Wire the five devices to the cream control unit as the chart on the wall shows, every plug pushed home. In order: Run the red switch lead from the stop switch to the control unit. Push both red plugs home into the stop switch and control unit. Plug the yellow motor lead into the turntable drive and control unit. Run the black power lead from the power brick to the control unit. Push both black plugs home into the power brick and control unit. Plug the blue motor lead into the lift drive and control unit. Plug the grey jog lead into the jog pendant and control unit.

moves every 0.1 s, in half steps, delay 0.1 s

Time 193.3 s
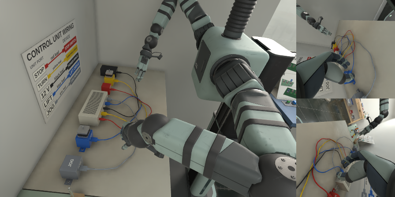C538 R501628458466594502495500400024t513521605i520558606m506558605r492533556e542526513 L495630349466594502495500400024t513479605i520442605m506442606r492466555e559564283

hold
hold
hold
hold
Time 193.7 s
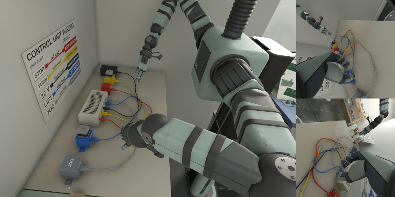C538 R501628458466594502495500400024t513521605i520558606m506558605r492533556e542526513 L495630349466594502495500400024t513479605i520442605m506442606r492466555e559564283

hold
hold
hold
hold
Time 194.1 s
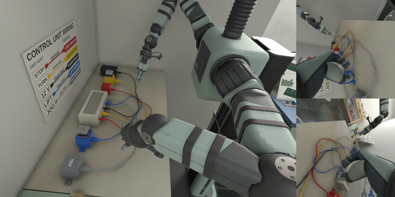C538 R501628458466594502495500400024t513521605i520558606m506558605r492533556e542526513 L495630349466594502495500400024t513479605i520442605m506442606r492466555e559564283

done
